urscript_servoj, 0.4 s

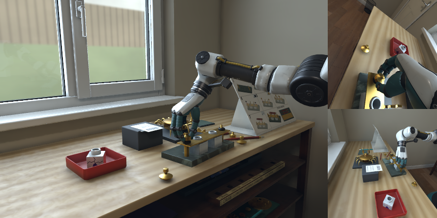R joints 37 45 63 70 -85 -61, 512 -506 85, 0 1 -100, 72 69 0, 17, tips 15 31 124, 24 65 125, 6 61 125, -10 40 61, -21 40 55. Torso joints 318. Base. Camera 340 273 317, 30 -94 -18, -95 -30 -2
servoj([0.6424, 0.7935, 1.0979, 1.2256, -1.4872, -1.0580])
rq_move(210)
set_thumb([0.015, 0.031, 0.124])
set_index([0.024, 0.065, 0.125])
set_middle([0.006, 0.061, 0.125])
set_ring([-0.010, 0.040, 0.061])
set_little([-0.021, 0.040, 0.055])
set_torso([0.318])
set_base([0.000, 0.000, 0.0000])

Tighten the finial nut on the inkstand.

servoj([0.3292, 0.8459, 1.4932, 0.9525, -1.1622, -0.2006])
rq_move(251)
set_thumb([0.018, 0.051, 0.117])
set_index([0.022, 0.053, 0.122])
set_middle([0.006, 0.051, 0.121])
set_ring([-0.010, 0.041, 0.057])
set_little([-0.021, 0.040, 0.052])
